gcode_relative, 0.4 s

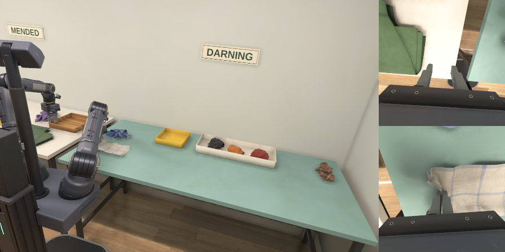R 568 85 35, 0 2 -100, 0 -100 -2, 2. L 463 363 182, 0 0 -100, 0 -100 0, 40. Base. Camera -740 -907 861, 89 23 -40, 28 -96 8

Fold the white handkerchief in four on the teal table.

T1 G91 G1 X0.1 Y-1.0 Z8.8 A0.6 B0.4 C0.0 S4.1
